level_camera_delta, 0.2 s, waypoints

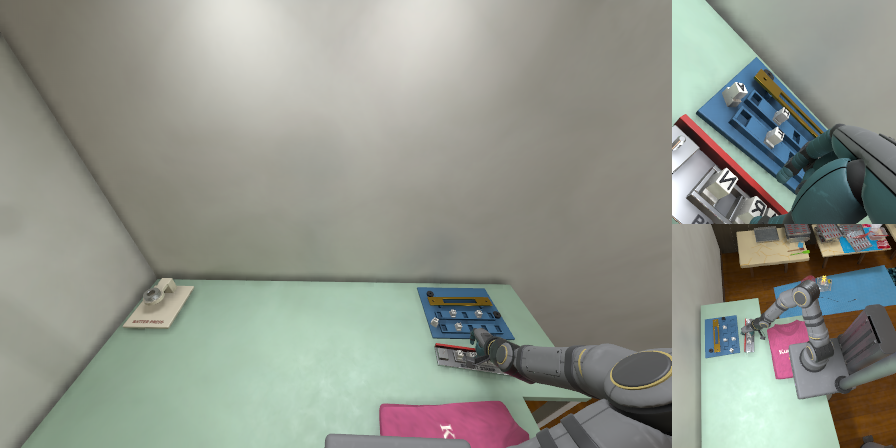R 409 716 359, 6 100 6, 21 -7 98, 21, tips 13 16 105, 13 63 105, 5 37 62. Base. Camera 1576, 0 58 81, 100 0 0

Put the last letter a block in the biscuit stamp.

R492489514521532493501t500499500m500500500 B499501500
